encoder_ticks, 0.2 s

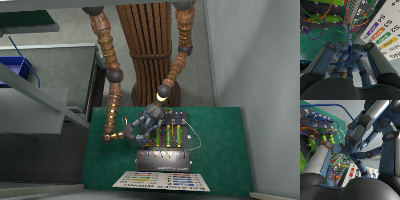R joints -17 25 29 56 60 -110 -50, 623 29 230, -27 94 -20, 78 34 53, 4, tips 0 -11 161, 116 0 177, 1 13 162, -116 0 177. L joints -40 -11 20 118 12 -61 -101, 612 28 249, 63 -38 -68, 53 85 1, 20, tips 0 19 179, 21 0 179, 0 -20 179, -21 0 179. Torso joints 623. Base. Camera 931 175 1466, -39 -11 -92, -4 99 -10
1854,2338,2381,2682,2735,798,1481,4,0,-11,161,116,0,177,1,13,162,-116,0,177,1595,1922,2274,3394,2186,1356,893,20,0,19,179,21,0,179,0,-20,179,-21,0,179,623,0,0,2048

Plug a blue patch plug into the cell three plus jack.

1854,2338,2381,2682,2735,798,1481,0,0,-1,153,117,0,177,0,-5,147,-116,0,176,1595,1922,2274,3394,2186,1356,893,11,0,15,179,16,0,179,0,-16,179,-18,0,179,623,0,0,2048
